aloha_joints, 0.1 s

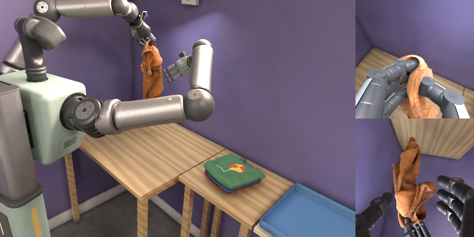R joints 132 71 -104 99 -51 43 -24, 577 -256 437, 38 77 -52, -92 28 -26, 69, tips 0 -44 145, 23 43 147, 0 43 147, -23 42 147. L joints 152 -9 -120 67 -68 24 -99, 649 -65 533, 74 4 -67, 8 -100 3, 0, tips 0 5 143, 23 -2 144, 0 -13 147, -23 -3 144. Torso joints 673. Base. Camera -514 -851 788, 80 41 -43, 48 -87 6
[2.654, -0.162, -2.089, 1.168, -1.179, 0.426, -1.720, 0.00, 0.000, 0.005, 0.143, 0.023, -0.002, 0.144, 0.000, -0.013, 0.147, -0.023, -0.003, 0.144, 2.304, 1.237, -1.823, 1.736, -0.892, 0.744, -0.420, 0.55, 0.000, -0.044, 0.145, 0.023, 0.043, 0.147, 0.000, 0.043, 0.147, -0.023, 0.042, 0.147, 0.673, 0.000, 0.000, 0.000]

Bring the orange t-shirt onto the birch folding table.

[2.655, -0.162, -2.089, 1.168, -1.179, 0.426, -1.720, 0.00, 0.000, -0.002, 0.138, 0.023, -0.003, 0.144, 0.000, -0.001, 0.143, -0.023, -0.003, 0.143, 2.276, 1.238, -1.817, 1.749, -0.824, 0.722, -0.491, 0.56, 0.000, -0.045, 0.145, 0.023, 0.042, 0.147, 0.000, 0.042, 0.147, -0.023, 0.043, 0.147, 0.673, 0.000, 0.000, 0.000]
